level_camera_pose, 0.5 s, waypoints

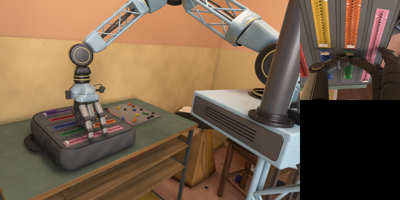R -228 366 731, 7 100 -6, 73 -9 -68, 0, tips 0 -12 158, 30 95 176, 0 9 160, -30 95 176. Base. Camera 1184, 3 30 95, 100 -9 0
R443592433507600494573491432000t500500500i500500500m500500500r500500500 B500500500

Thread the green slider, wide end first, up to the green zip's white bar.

R443592433507600494573491432007t500495500i500519489m500505500r500520488
